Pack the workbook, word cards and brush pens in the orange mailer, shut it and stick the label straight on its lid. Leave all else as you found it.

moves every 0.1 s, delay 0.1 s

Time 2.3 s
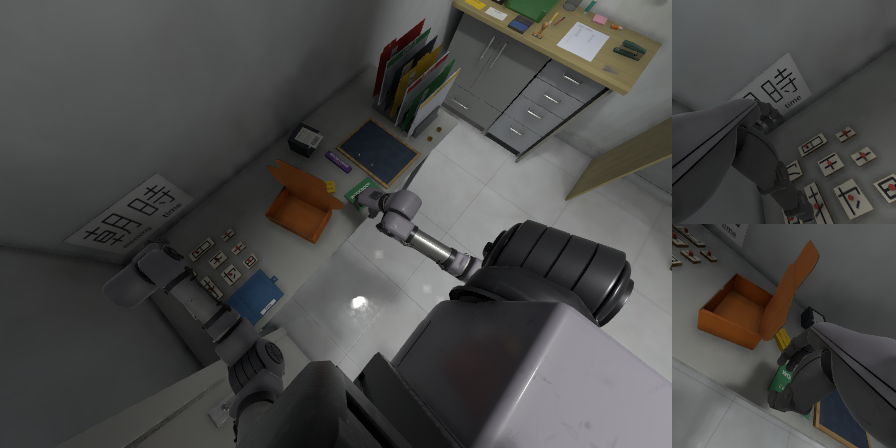C571 R534694329500600500427500569035t515521624i523571626m505571625r487572622l466576609e610641256 L385668279502600501573499431096t515519620i527386619m505382618r483382614l458387595e465639216

R506493490t500503500m500497500r500496500l501496500 L494451485499500501500t500504498i500499499m500500501
R505494492l501497500 L496462488t500506497i500496498m500498500
Rt500504499i500496499m500497500 L498481494
Rt500502500i500500499m500499500 L500497499500499500500m500499499
hold
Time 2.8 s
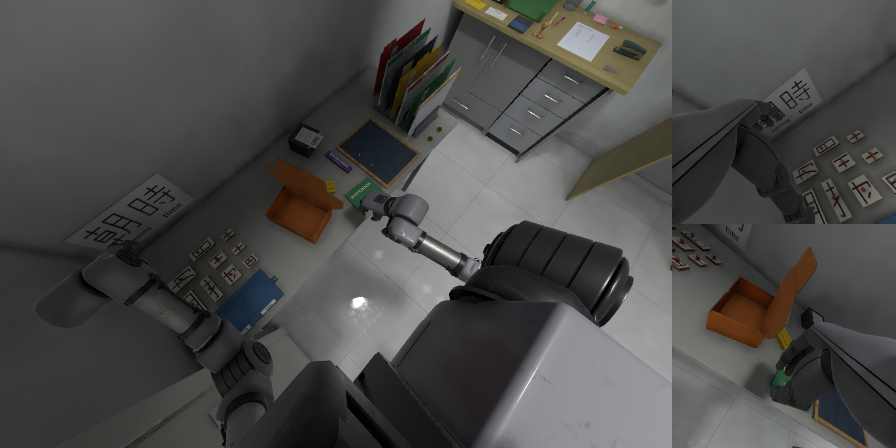C571 R537691325500600500427500569021t515528624i522564626m505564625r488565622l468566610e614638253 L383648273500600500572500431096t515523618i527383618m505382619r483382614l458387595e459636217

L500501500500500500500
hold
hold
B500497497
B501490489
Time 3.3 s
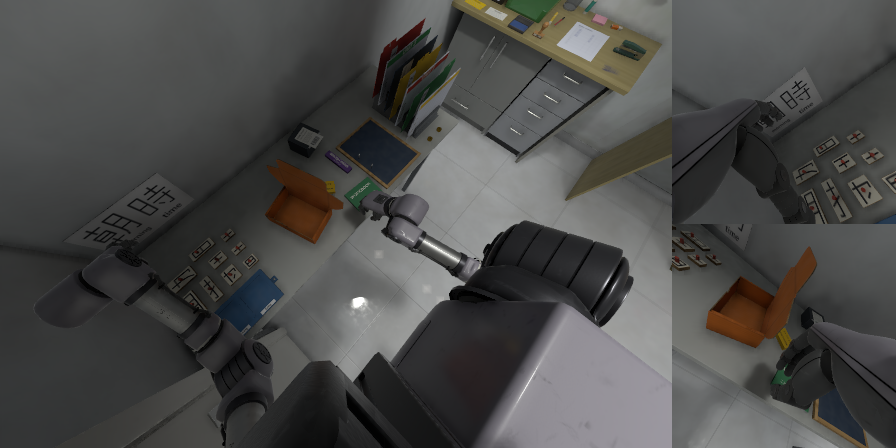C571 R537691325500600500427500569020t515529624i522565625m505564625r488565622l468566610e614638253 L383648273500600500573500431096t515524617i527383617m505382618r483382614l458387595e459636217

B502480478
B502470466
B502460456
B502451447
B502444439
